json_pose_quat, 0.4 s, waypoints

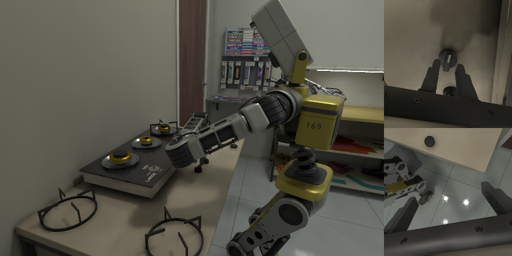R 275 -413 235, 28 38 -88, 81 -59 0, 110. L 359 167 51, 1 1 -100, 100 -1 1, 27. Base. Camera -187 874 517, 61 -73 -32, -77 -64 2
{"right": {"position": [0.275, -0.413, 0.235], "rotation": [0.109, -0.866, -0.438, -0.215], "gripper": 0.110}, "left": {"position": [0.359, 0.167, 0.051], "rotation": [0.000, 0.711, 0.703, 0.005], "gripper": 0.027}, "base": [0.000, 0.000, 0.000]}

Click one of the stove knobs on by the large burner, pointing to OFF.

{"left": {"position": [0.358, 0.167, 0.027], "rotation": [0.000, 0.710, 0.704, 0.005]}}
